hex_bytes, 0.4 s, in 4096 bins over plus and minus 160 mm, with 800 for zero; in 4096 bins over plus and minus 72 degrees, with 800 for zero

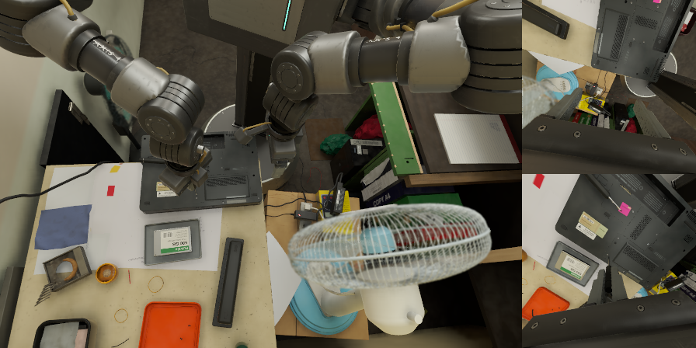R -102 653 233, 0 100 0, 58 0 81, 10. L 91 602 295, 0 100 0, -11 0 99, 92. Base. Camera 1529, 9 92 37, 99 -10 0

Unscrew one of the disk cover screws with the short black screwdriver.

7F97F07EA801801B13FFF8008008008008008002A0800800800
